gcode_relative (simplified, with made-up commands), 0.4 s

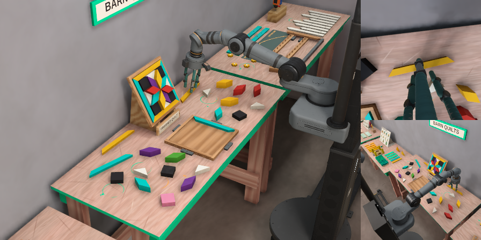R 769 -2 43, 12 2 -99, 59 -81 6, 50. Base. Camera -409 2010 1377, 44 -71 -55, -85 -53 0

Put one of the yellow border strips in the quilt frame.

G91 G1 X-1.2 Y-0.9 Z-17.1
